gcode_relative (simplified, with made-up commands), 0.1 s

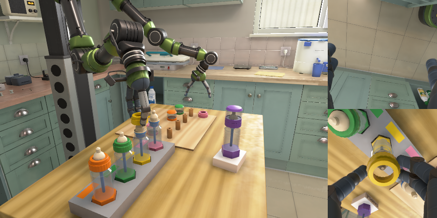R 523 -551 1036, -2 1 -100, -66 75 2, 39, tips 0 -28 145, 12 28 147, -12 28 146. L 601 220 896, 0 0 -100, -100 0 0, 126, tips 0 75 145, 12 -74 147, -12 -74 147. Base. Camera 748 -1087 1262, -26 91 -33, 96 26 -2

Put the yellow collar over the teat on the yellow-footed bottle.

T1 G91 G1 X0.2 Y-0.4 Z-6.4 A0.0 B-0.2 C0.0 S24.2
